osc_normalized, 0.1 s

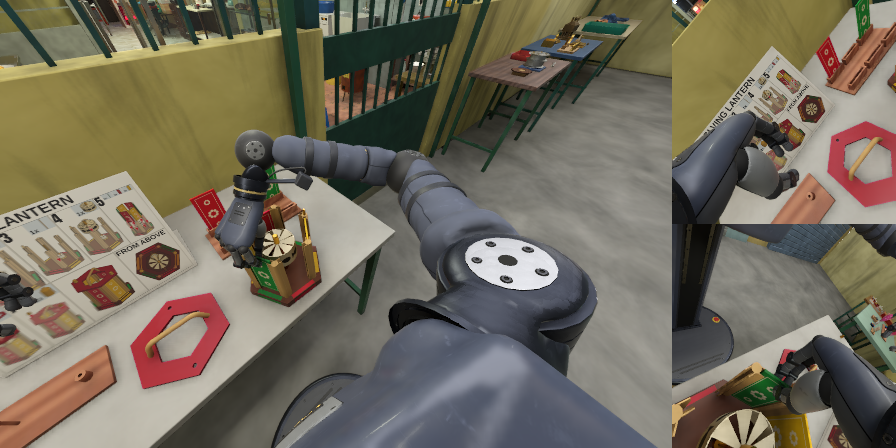R 419 -98 183, 1 5 -100, -51 86 3, 0, tips 15 39 124, 23 54 125, 6 54 125, -10 43 56, -22 42 51. L 500 220 272, -1 0 -100, -94 34 0, 24, tips 15 -27 124, 23 -66 126, 6 -66 125, -10 -40 66, -22 -39 59. Base. Camera 109 -52 596, 49 -44 -75, -66 -75 0

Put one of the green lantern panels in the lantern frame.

[-0.002, 0.000, -0.022, 0.000, 0.000, 0.000, 0.99, 0.000, 0.000, 0.000, 0.000, 0.000, 0.000, 0.000, 0.000, 0.000, 0.000, 0.000, 0.000, 0.000, 0.000, 0.000, 0.000, 0.000, 0.000, 0.000, 0.000, 0.000, 0.49, 0.000, 0.000, 0.000, 0.000, 0.000, 0.000, 0.000, 0.000, 0.000, 0.000, 0.000, 0.000, 0.000, 0.000, 0.000, 0.000, 0.000, 0.000]
